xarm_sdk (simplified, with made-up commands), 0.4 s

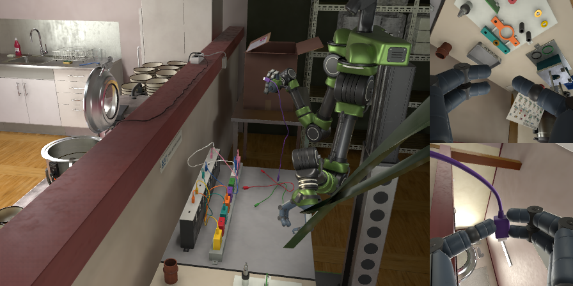R 418 -196 622, 32 86 40, -35 -28 89, 11, tips 0 -14 128, 12 15 130, -12 14 130. L 296 656 342, 37 21 -91, -65 75 -9, 25, tips 0 21 129, 12 -20 131, -12 -20 130. Base. Camera 362 1750 1097, 15 -91 -39, -99 -17 1
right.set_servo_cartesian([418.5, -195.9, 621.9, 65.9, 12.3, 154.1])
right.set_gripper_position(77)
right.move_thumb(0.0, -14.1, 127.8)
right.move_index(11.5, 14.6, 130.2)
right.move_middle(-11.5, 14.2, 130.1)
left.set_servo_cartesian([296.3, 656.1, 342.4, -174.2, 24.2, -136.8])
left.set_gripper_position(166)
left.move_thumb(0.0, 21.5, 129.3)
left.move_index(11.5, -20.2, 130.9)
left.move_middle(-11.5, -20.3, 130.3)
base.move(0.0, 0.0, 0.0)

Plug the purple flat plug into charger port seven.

right.set_servo_cartesian([422.3, -186.5, 602.5, 65.6, 10.6, 155.2])
right.set_gripper_position(0)
right.move_thumb(0.0, -0.5, 119.9)
right.move_index(11.5, 1.6, 122.2)
right.move_middle(-11.5, 1.9, 123.7)
left.set_servo_cartesian([295.4, 656.2, 342.5, -174.1, 24.2, -136.7])
left.set_gripper_position(167)
left.move_thumb(0.0, 21.0, 129.0)
left.move_index(11.5, -20.3, 130.9)
left.move_middle(-11.5, -20.4, 130.2)
base.move(0.0, 0.1, 0.0)
